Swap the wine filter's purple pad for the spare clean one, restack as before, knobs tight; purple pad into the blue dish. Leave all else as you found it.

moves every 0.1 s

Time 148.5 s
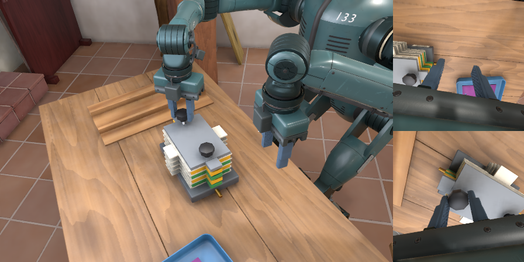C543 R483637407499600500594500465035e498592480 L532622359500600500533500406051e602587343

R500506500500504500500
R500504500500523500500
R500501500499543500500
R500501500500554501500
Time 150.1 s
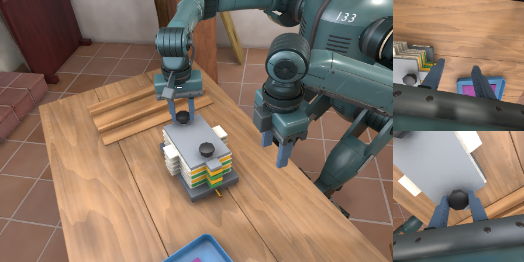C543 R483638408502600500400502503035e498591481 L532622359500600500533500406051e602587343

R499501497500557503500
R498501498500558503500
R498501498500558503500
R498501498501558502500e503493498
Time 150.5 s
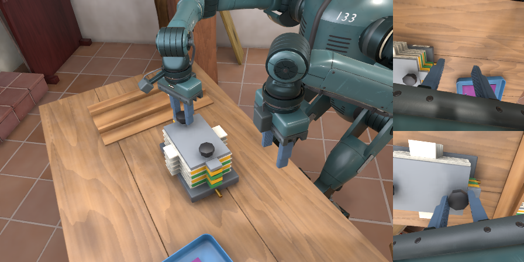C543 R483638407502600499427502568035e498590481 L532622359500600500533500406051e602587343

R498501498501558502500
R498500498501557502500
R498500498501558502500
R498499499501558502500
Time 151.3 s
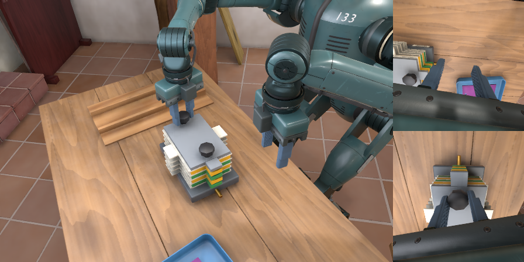C543 R483638407500600499575500566035e499587481 L532622359500600500533500406051e602587343

R498496500500553501500
R498496500500535501500
hold
hold
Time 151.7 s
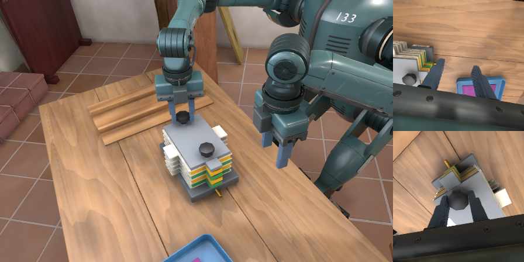C543 R483638407500600500599500511035e499586481 L532622359500600500533500406051e602587343

hold
R499498500500500501510
R499499500500496501500
R499500500501478500500
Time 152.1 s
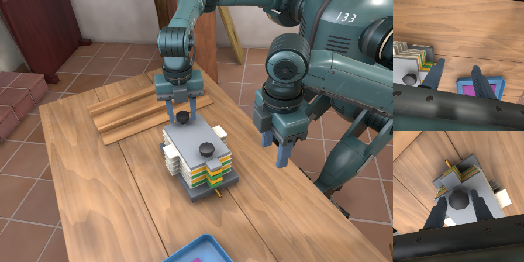C543 R483638407499600499599501513045e499586481 L532622359500600500533500406051e602587343

R500501500501458500500
R500500500501447500500
R500500500501444500500
R500500500501443500500
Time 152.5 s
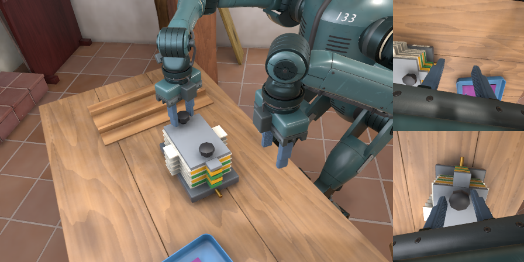C543 R483638407499600500561500579045e499587480 L532622359500600500533500406051e602587343

R500501500501442499500
R500500500501442500500
R500500500501442500500
R500500500501442500500
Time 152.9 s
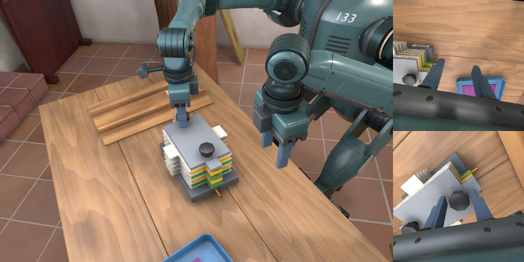C543 R483638407499600500492500600045e499588480 L532622359500600500533500406051e602587343

R500500500501442499500
R500500500501443499500
R500500500500443500500
R500500500500442500500
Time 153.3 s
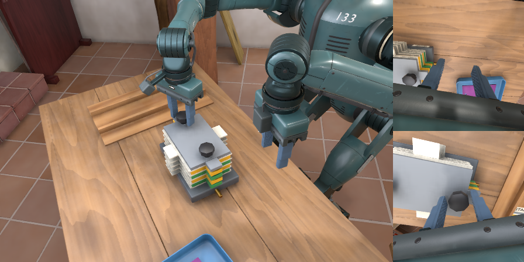C543 R483638407499600500415500553045e498590480 L532622359500600500533500406051e602587343

R500500500501442500500
R500500500501442500500
R500500500501442499500
R500500500501442499500
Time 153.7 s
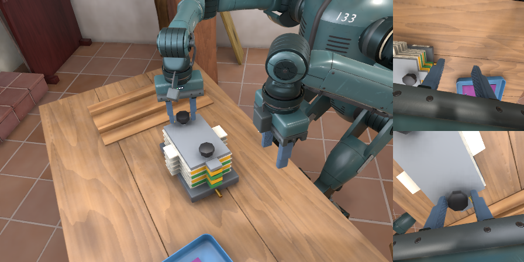C543 R483638407499600500402499483045e498591480 L532622359500600500533500406051e602587343

R500500500501443499500
R500500500501443500500
R500500500500442500500
R500500500500442500500
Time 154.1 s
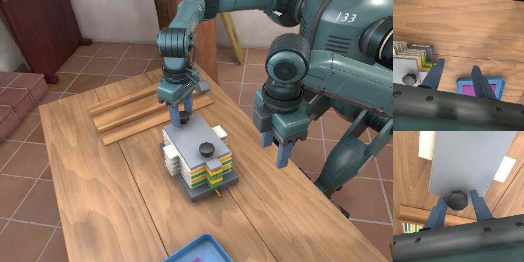C543 R483638407499600500455500410045e498592480 L532622359500600500533500406051e602587343

R499500500501442499500
R499500500501442499500
R500500500501442500500
R500500500501442500500
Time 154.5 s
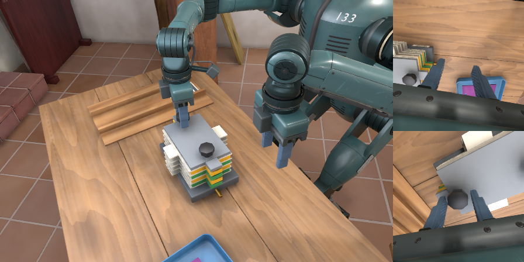C543 R483638407500600500537500407045e498592480 L532622359500600500533500406051e602587343

R500500500501443500500
R500500500501444500500
R500500500501449500500
R500500500500468499500
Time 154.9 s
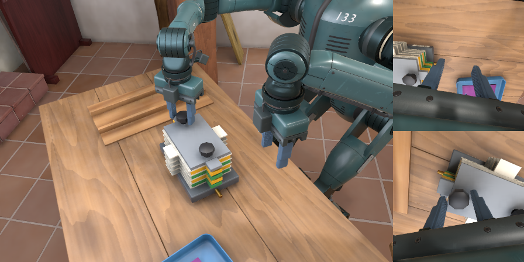C543 R483638407499600500590501457045e498593480 L532622359500600500533500406051e602587343

R500500500500487499500
hold
R500500500500500501460
R500500500500501501460
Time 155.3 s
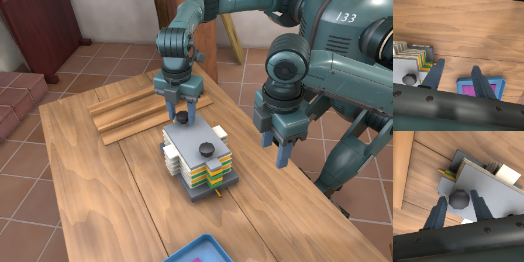C543 R483638407499600500592501462045e498593480 L532622359500600500533500406051e602587343

R500500500500501500460
hold
hold
hold
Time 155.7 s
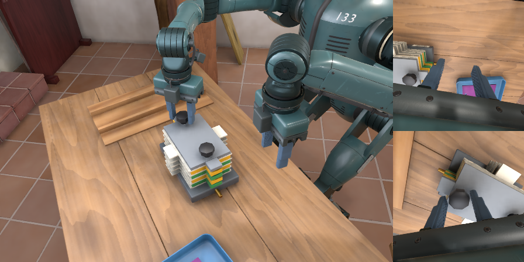C543 R483638407500600500592500461039e498593480 L532622359500600500533500406051e602587343

R500500500500500500460
R499500501500500500464
R499500501500504500500
R499500501500522500500
